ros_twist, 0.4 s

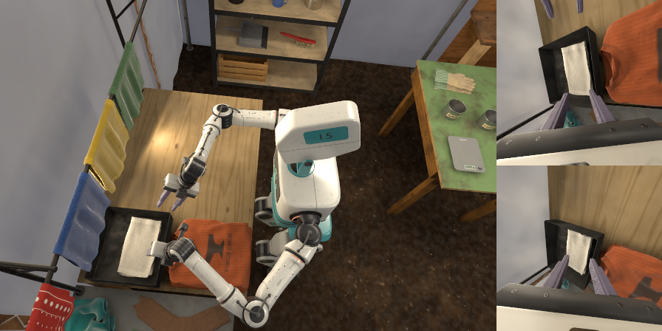R 578 76 1021, 50 25 -83, -86 9 -50, 50. L 598 270 1020, 49 -13 -86, -86 9 -50, 50. Base. Camera 327 543 2304, -6 -45 -89, -100 1 6

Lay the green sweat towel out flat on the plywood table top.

right_twist: {linear: {x: 0.001, y: -0.023, z: 0.014}, angular: {x: 0.01, y: -0.11, z: 0.02}}
right_gripper: {position: 0.050}
left_twist: {linear: {x: -0.002, y: -0.022, z: 0.015}, angular: {x: -0.04, y: -0.09, z: -0.05}}
left_gripper: {position: 0.050}
cmd_vel: {linear: {x: 0.000, y: 0.000}, angular: {z: 0.000}}
